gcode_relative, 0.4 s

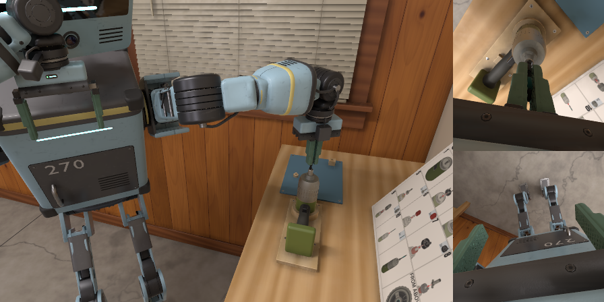R 299 2 370, 0 0 -100, 0 -100 0, 110. L 373 562 198, 0 0 -100, 21 98 0, 5. Base. Camera 930 72 615, -80 35 -48, 40 92 -1

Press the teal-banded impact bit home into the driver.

T2 G91 G1 X0.3 Y0.2 Z-9.2 A0.0 B0.0 C0.0 S0.0
